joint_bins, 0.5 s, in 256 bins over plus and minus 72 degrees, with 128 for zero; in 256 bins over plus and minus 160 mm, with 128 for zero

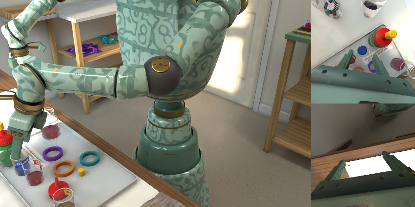R joints 27 77 -46 107 95 -85 52, 362 -441 45, 0 0 -100, 0 100 0, 110. L joints 68 9 -69 67 81 -86 -149, 587 4 95, 24 -24 -94, -71 -70 0, 58. Torso joints 357. Base. Camera 807 701 588, -62 -60 -50, -69 72 0

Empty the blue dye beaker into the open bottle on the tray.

128 128 128 128 128 128 128 255 126 126 127 122 125 134 123 134 128 128 128 128
